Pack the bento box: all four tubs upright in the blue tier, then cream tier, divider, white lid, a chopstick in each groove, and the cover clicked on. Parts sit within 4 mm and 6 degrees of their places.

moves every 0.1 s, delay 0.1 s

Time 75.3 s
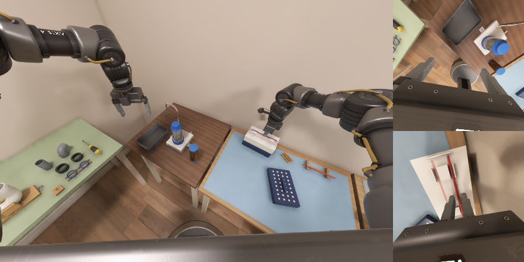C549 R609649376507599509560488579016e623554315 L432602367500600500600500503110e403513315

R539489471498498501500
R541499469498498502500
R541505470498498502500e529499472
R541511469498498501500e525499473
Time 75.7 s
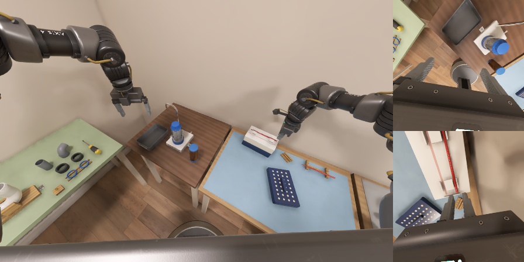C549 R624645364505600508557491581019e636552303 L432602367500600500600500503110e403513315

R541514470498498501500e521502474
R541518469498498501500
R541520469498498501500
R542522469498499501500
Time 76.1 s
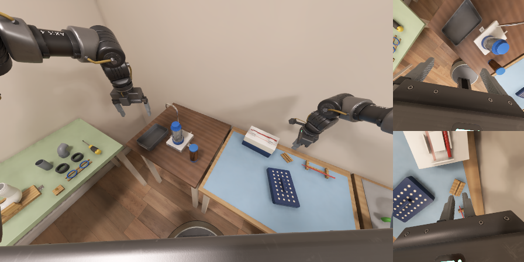C549 R641652351503600505555494583019e644554293 L432602367500600500600500503110e403513315

R542522469498499501500
R541521469498498501500
R541520470498498501500
R537519472499498501500
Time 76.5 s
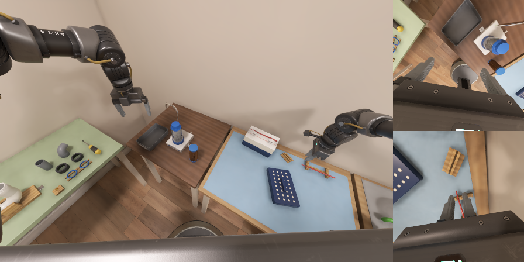C549 R658661338501600502553498585019e649558285 L432602367500600500600500503110e403513315

R532517475499499501500
R523513482499499501500
R514508491
R506504496
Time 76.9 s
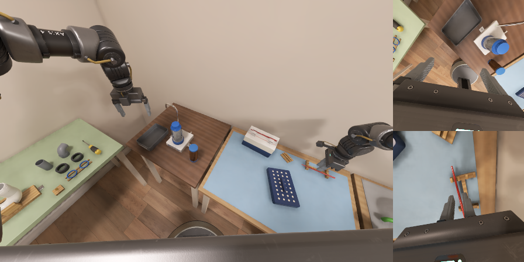C549 R670667329499600500551500586019e650562283 L432602367500600500600500503110e403513315

hold
hold
hold
hold
hold
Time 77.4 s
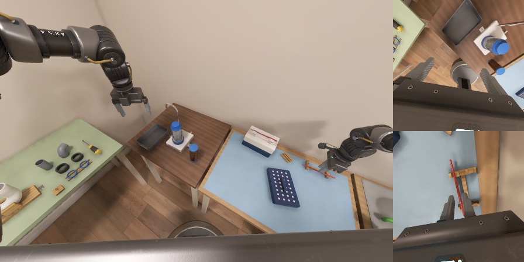C549 R671668329499600500552500586019e650562283 L432602367500600500600500503110e403513315

R500504501
R500508501500500499500
R500511500
R500511500
R500509500
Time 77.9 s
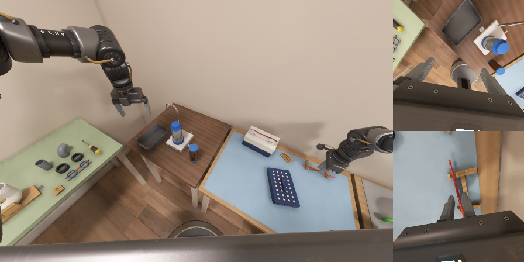C549 R672671329500600500552500586019e649565284 L432602367500600500600500503110e403513315

R500506500
hold
hold
hold
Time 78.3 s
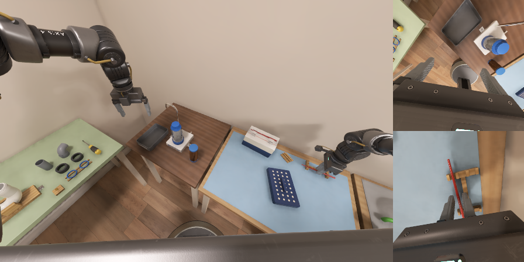C549 R672674329500600500552500586019e648566285 L432602367500600500600500503110e403513315

R500500500500500500481
hold
hold
hold
hold
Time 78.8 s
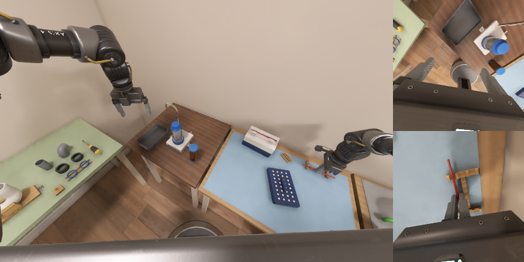C549 R672674329500600500552500586005e648566285 L432602367500600500600500503110e403513315

hold
R498496501
R495489503
R487479508
R475471515499501500500e501481502
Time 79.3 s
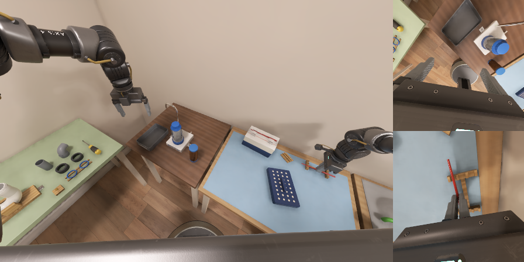C549 R670671330500600500552500586005e648565284 L432602367500600500600500503110e403513315

R464467521499502500500e498479506
R458468525e494480511
R456470527500502500500
R455474527
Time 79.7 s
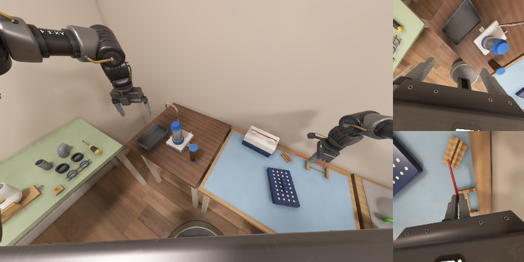C549 R655658339500600500553500585005e649556286 L432602367500600500600500503110e403513315

R455477526499502500500
R456480526499502500500
R456485526500502500500
R456490527500502500500
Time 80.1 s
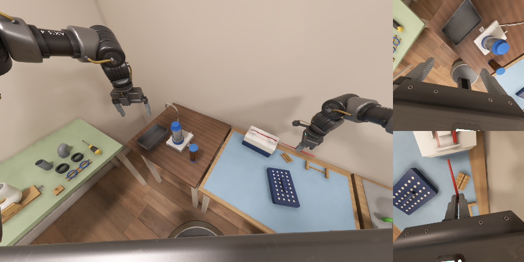C549 R635648351501600500556500583005e641552297 L432602367500600500600500503110e403513315

R455495527500502500500
R455499527
R456502526500502500500e469500529
R456503526
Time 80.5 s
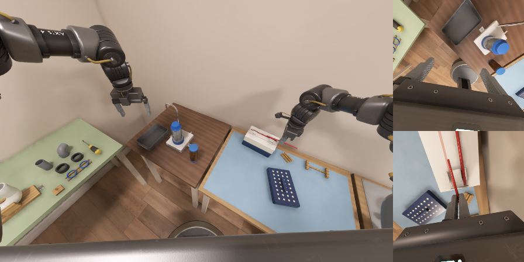C549 R616647363501600499558500581005e630552309 L432602367500600500600500503110e403513315

R460504524500502500500
R465506520
R475507515
R486506509
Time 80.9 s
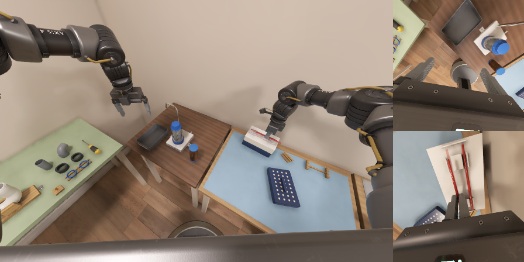C549 R602649371501600499560500580005e617554319 L432602367500600500600500503110e403513315

R494505504
R498504501
hold
R500501499
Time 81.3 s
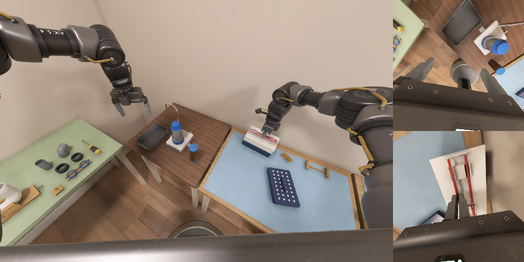C549 R600651372501600499560500580005e615556320 L432602367500600500600500503110e403513315

R500500499500501500500
hold
hold
R500500500
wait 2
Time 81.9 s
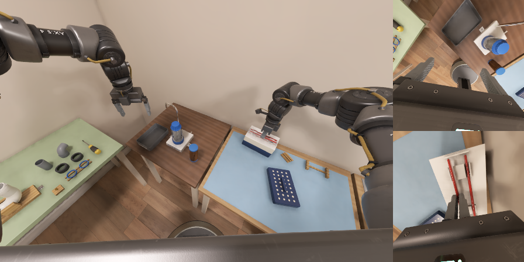C549 R600651372501600499560500580005e616556320 L432602367500600500600500503110e403513315

hold
R499501500
R498503501501499501500
R498505501
R500506500
R500506500
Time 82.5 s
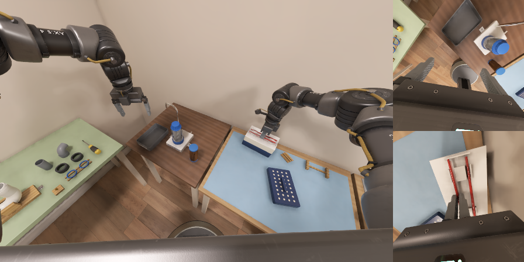C549 R599652372500600500560500580005e616557320 L432602367500600500600500503110e403513315

R500505500
hold
hold
R500500500
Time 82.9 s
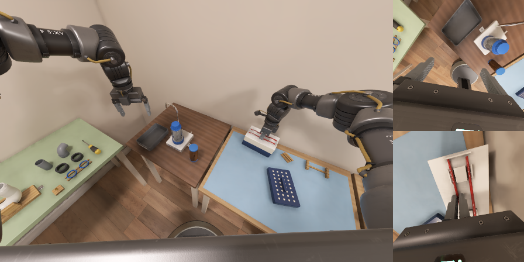C549 R599654373500600500560500580005e615558320 L432602367500600500600500503110e403513315

hold
hold
R500500500500500500511
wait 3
R500497500
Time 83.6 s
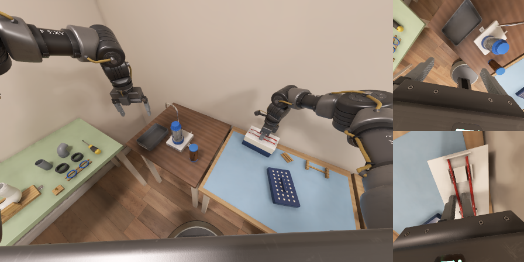C549 R600654373500600500560500580016e615558320 L432602367500600500600500503110e403513315

R500492500
R500488497500501500500
R501487492500504500500
R504488480500510500500
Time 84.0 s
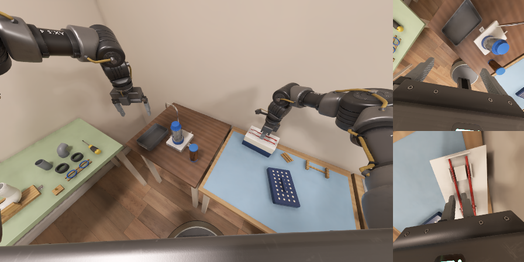C549 R600650371500600500562500579016e618556318 L432602367500600500600500503110e403513315

R508492463500518500500
R511498449500525500514e543499465
R513504440500530501500e544504461
R514509436500532501500e541506458
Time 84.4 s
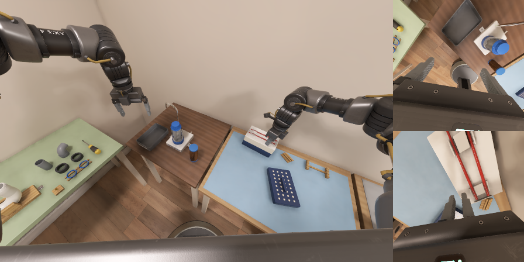C549 R603649353500600501584500555022e634555306 L432602367500600500600500503110e403513315

R514513435499532500500
R513516434499532500500
R512518436500532501500
R512520441500530501500
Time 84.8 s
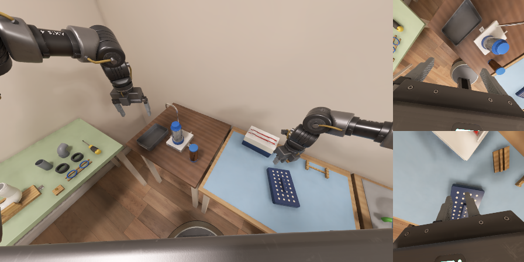C549 R609655326500600501599500512030e648559287 L432602367500600500600500503110e403513315

R511521450500525501500
R508517464499518500500
R504511479499511500500
R501505491500505500500
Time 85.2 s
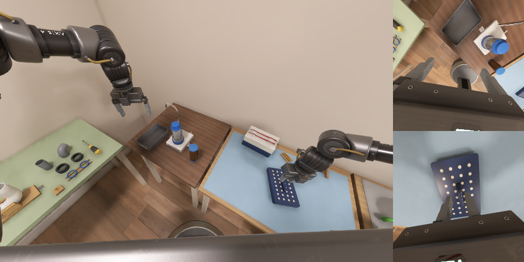C549 R612662310500600500599500484030e653562276 L432602367500600500600500503110e403513315

hold
hold
hold
R500500500
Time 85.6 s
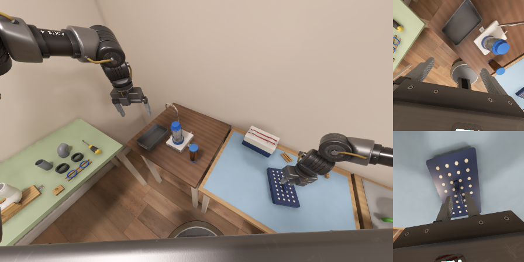C549 R613663309500600501598500482030e653562275 L432602367500600500600500503110e403513315

hold
hold
R500506500499500500500
R500511499
R500515500e498503505
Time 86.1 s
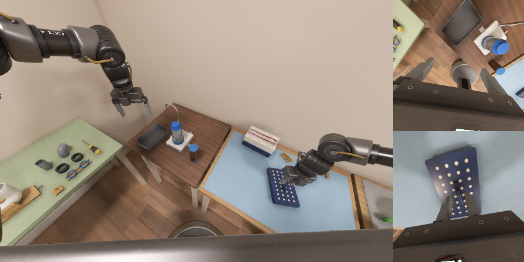C549 R613665309500600500598500482030e653563276 L432602367500600500600500503110e403513315

R501514500
R501511500
R500508500500500500470
hold
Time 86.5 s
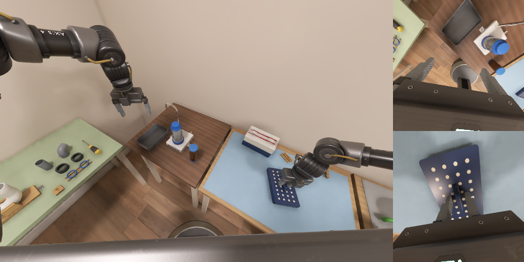C549 R613670309500600500598500483028e652565278 L432602367500600500600500503110e403513315

hold
R500500500
R500499500
R500493500
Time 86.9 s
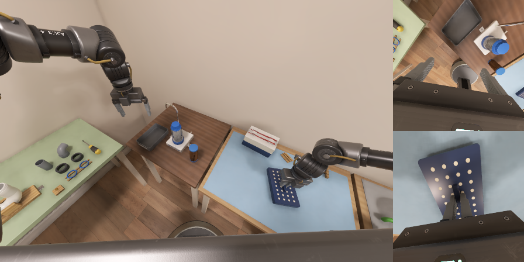C549 R613670309500600499598500483011e652565278 L432602367500600500600500503110e403513315

R500484501
R499472504500498500500
R498463510500495500500
R496456524500489500500
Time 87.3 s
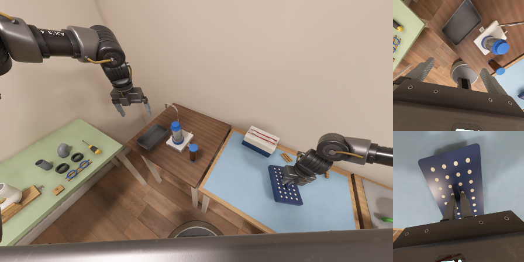C549 R612660311500600500599500486011e653561277 L432602367500600500600500503110e403513315

R493454538500482500500
R491457549499477500500e485477533
R491463554499474499500e478470540
R491474556500474499500e473472542
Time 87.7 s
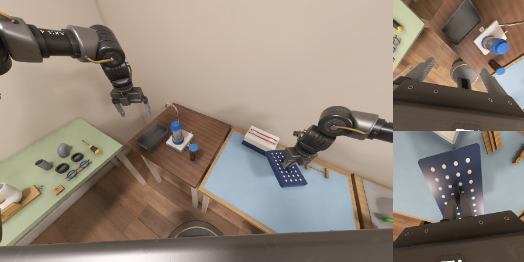C549 R609642329500600499599501516011e647551288 L432602367500600500600500503110e403513315

R491485556501474500500e470483540
R492495555501474500500e470492537
R492499555501473500500
R491503555500474500500
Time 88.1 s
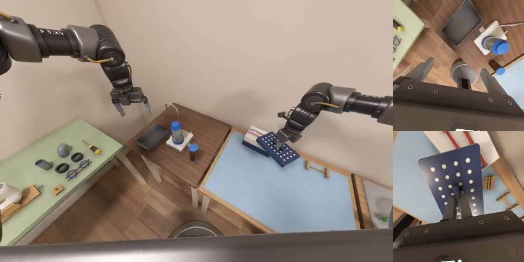C549 R606638353500600499585501552011e635546305 L432602367500600500600500503110e403513315

R491506553500475499500
R492509547501478499500
R494510537501482500500
R496510524501488500500
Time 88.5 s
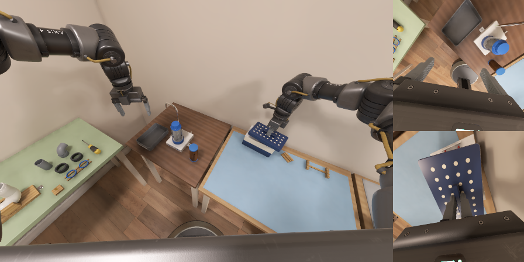C549 R603641372500600499565501576011e618548318 L432602367500600500600500503110e403512314

R499509512501494500500
R500507504
R500504500500499500500
hold
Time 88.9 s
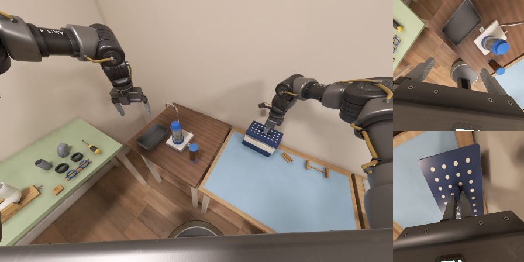C549 R602644376500600500560500580011e614550321 L432601367500600500600500503110e403513315

hold
hold
hold
hold
R501502497504500499500
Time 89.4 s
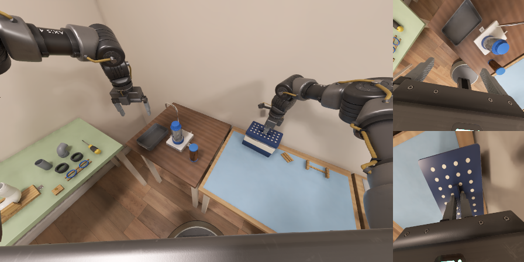C549 R602644375500600500560500580011e614550321 L432602367500600500600500503110e403513315

R501505494507500498500
R500506494507501499500
R500505497504500500500
R498504501
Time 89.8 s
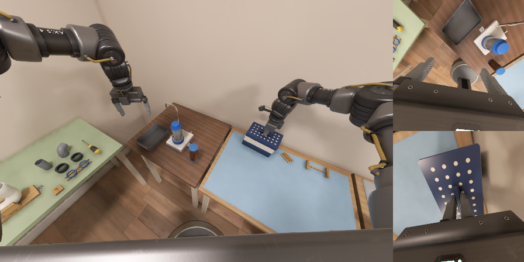C549 R602646374502600508560493579011e620551317 L432601367500600500600500503110e403513315

R497503502
R496502503499500498500
R498502502498501496500
R500502503
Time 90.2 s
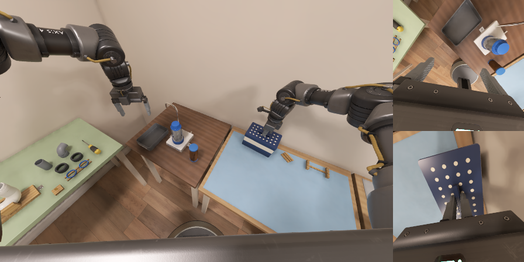C549 R601648375504600507560492580011e618552319 L432602367500600500600500503110e403513315

R502501503
R503502503499500501500
R502503502497500502500
R502505502496500503500
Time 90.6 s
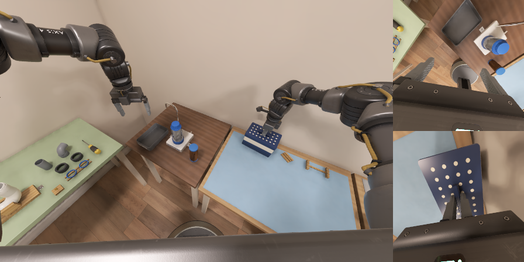C549 R602649376504600504560495580011e615553320 L432601367500600500600500503110e403513315

R501505501496500503500
R501504501
R500501500
hold
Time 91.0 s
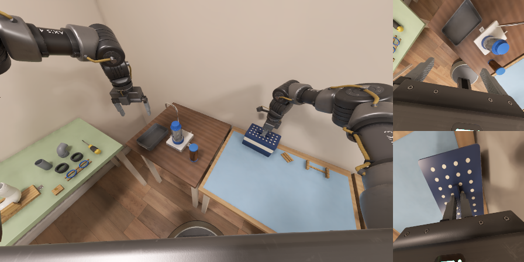C549 R603650376501600500560500580011e613554322 L432602367500600500600500503110e403513315

hold
hold
R500504500
R500507500
R500511500
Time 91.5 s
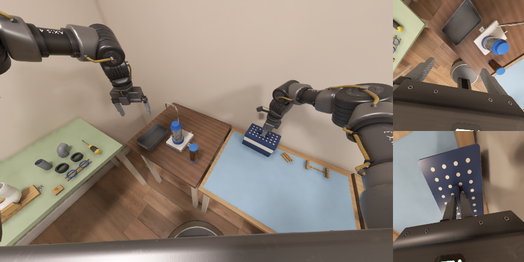C549 R603650376501600500560499580011e613555322 L432601367500600500600500503110e403513315

R501515500
R501517500
R500518500
R500519500
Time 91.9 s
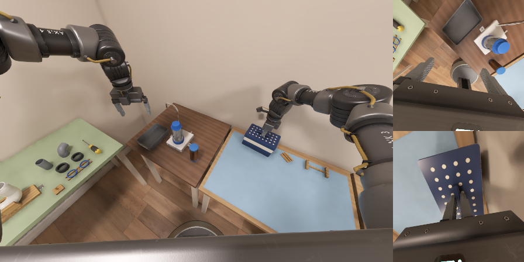C549 R603651378501600501560499580011e613556323 L432601367500600500600500503110e404513316

R501518500
R501514500
R501510500
R500505500
R500500500
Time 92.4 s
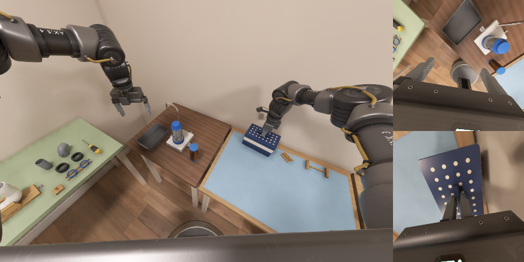C549 R603650377501600501560499580011e613555322 L432601367500600500600500503110e403513315

R500498500
R500496500
hold
hold
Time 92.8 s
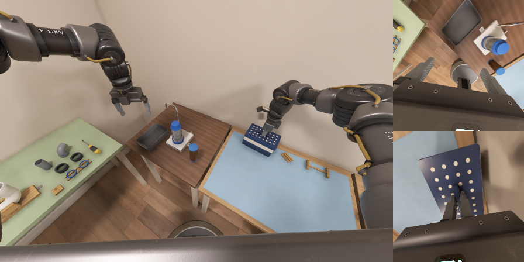C549 R602650376501600500560499580011e613554321 L432601367500600500600500503110e403512314

R500498500
hold
hold
hold
